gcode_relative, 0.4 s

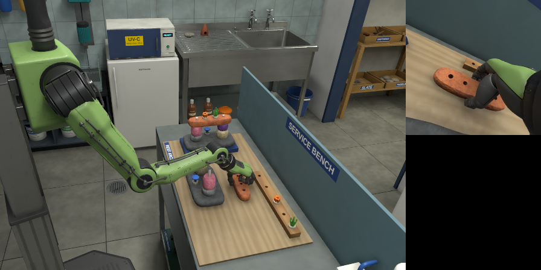R 631 -247 886, 10 11 -99, 92 -39 5, 48, tips 15 15 125, 23 77 125, 6 78 125, -10 42 56. Base. Camera -60 -1029 1767, 46 71 -54, 85 -52 4

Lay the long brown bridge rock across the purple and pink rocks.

G91 G1 X-14.5 Y6.6 Z61.4 A-0.1 B0.1 C-0.6 S33.5
